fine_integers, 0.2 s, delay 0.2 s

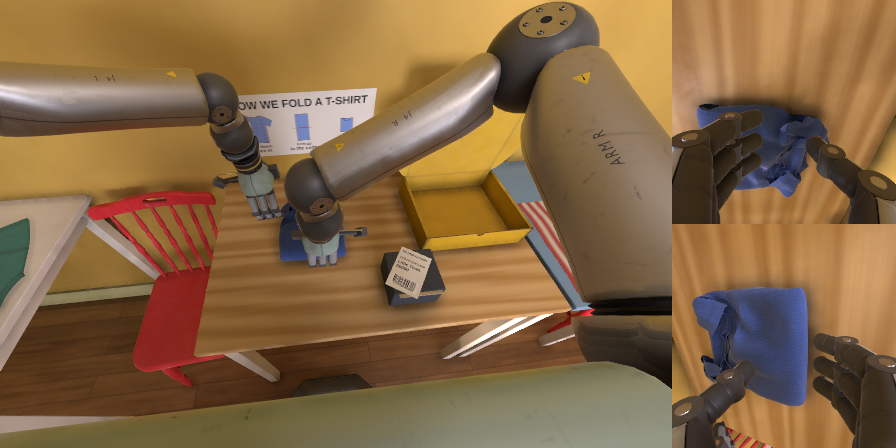R 479 -4 88, 39 1 -92, -92 -1 -39, 53, tips 0 -36 145, 23 35 147, 0 35 147, -23 35 147. L 598 117 113, 10 -11 -99, 100 2 9, 40, tips 0 30 144, 23 -28 147, 0 -28 146, -23 -28 147. Base. Head -6 53. Camera 130 -7 624, 60 -6 -80, -10 -99 0
47947,-449,8829,-20109,19799,-4016,5328,0,-3611,14475,2303,3481,14670,0,3487,14670,-2303,3453,14694,59804,11747,11300,20988,21359,-192,3958,0,2953,14447,2303,-2767,14671,0,-2775,14638,-2303,-2811,14682,0,0,0,-1011,9183

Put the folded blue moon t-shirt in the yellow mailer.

46003,1283,5573,-19544,19264,-4782,5401,0,-3570,14481,2303,3516,14675,0,3523,14674,-2303,3489,14698,60609,11638,11326,20980,21363,-174,3971,0,2965,14440,2303,-2779,14665,0,-2787,14631,-2303,-2822,14676,-14,0,0,-993,9183
